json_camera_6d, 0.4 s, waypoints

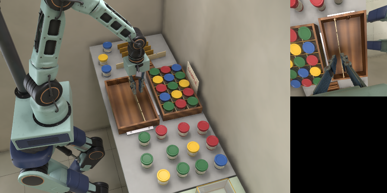R -34 -35 1410, 0 66 75, -92 29 -25, 18. Base. Camera 1130, 0 -66 -75
{"arm": {"position": [-0.034, -0.035, 1.410], "rotation": [0.387, 0.694, -0.607, -0.922, 0.295, -0.251], "gripper": 0.018}, "base": [0.000, 0.000, 0.000]}

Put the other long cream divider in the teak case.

{"arm": {"position": [-0.027, -0.102, 1.457], "rotation": [0.761, 0.488, -0.428, -0.649, 0.572, -0.501], "gripper": 0.018}, "base": [0.001, 0.000, 0.000]}
